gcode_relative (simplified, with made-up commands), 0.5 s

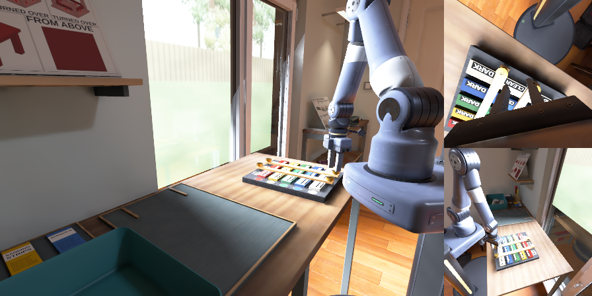R 85 -272 87, 1 0 -100, -8 100 0, 37. Base. Camera 589 591 395, -7 -97 -24, -100 7 -1

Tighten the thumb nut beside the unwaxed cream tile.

G91 G1 X-23.7 Y-26.5 Z-4.5 A-0.1 B-0.1 C-2.5 S36.9
